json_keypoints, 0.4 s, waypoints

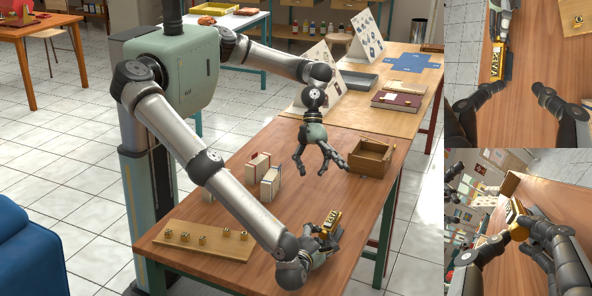R 633 -125 857, -4 99 -16, 60 -10 -79, 21, tips 0 -17 144, 23 8 144, 0 21 147, -23 7 144. L 539 15 976, 24 -52 -82, -97 -5 -26, 38, tips 0 29 145, 23 -103 129, 0 -27 147, -23 -102 129. Base. Camera 1003 -1197 1714, -49 75 -46, 85 53 -3
{"right": {"points": [638.1, -243.6, 875.8, 620.5, -123.1, 873.3, 645.3, -127.2, 840.7], "thumb": [0.0, -17.5, 143.7], "index": [23.0, 7.6, 144.5], "middle": [0.0, 21.4, 147.2], "ring": [-23.0, 7.0, 144.5]}, "left": {"points": [510.4, 76.9, 1074.4, 511.5, 13.5, 968.5, 567.3, 16.1, 983.3], "thumb": [0.0, 28.9, 144.8], "index": [23.0, -102.7, 128.8], "middle": [0.0, -26.6, 146.5], "ring": [-23.0, -102.3, 129.2]}, "base": [0.0, 0.0, 0.000]}

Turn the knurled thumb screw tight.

{"right": {"points": [636.9, -244.9, 873.8, 615.4, -123.7, 877.1, 648.2, -129.4, 832.4], "thumb": [0.0, -27.7, 144.0], "index": [23.0, 20.6, 145.3], "middle": [0.0, 29.4, 146.4], "ring": [-23.0, 18.5, 145.5]}, "left": {"points": [510.2, 76.8, 1074.6, 511.5, 13.4, 968.7, 567.0, 16.1, 983.4], "thumb": [0.0, 28.9, 145.0], "index": [23.0, -102.3, 129.2], "middle": [0.0, -26.7, 146.5]}, "base": [-0.2, -0.1, 0.000]}
